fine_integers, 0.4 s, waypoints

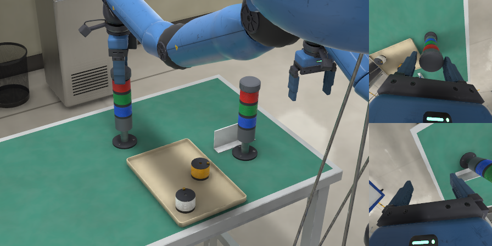R 522 -141 181, 0 0 -100, 0 100 0, 94. L 694 343 231, 0 0 -100, 95 -32 0, 66. Base. Camera -735 646 1045, 79 -27 -56, -32 -95 1
52168,-14072,18134,0,-31410,2,9400,69405,34307,23144,-25503,-18331,-68,6590,0,0,0

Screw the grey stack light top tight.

52158,-14069,18133,0,-31414,1,9400,69392,34251,23075,-14418,-27883,-55,6589,6,-5,-3
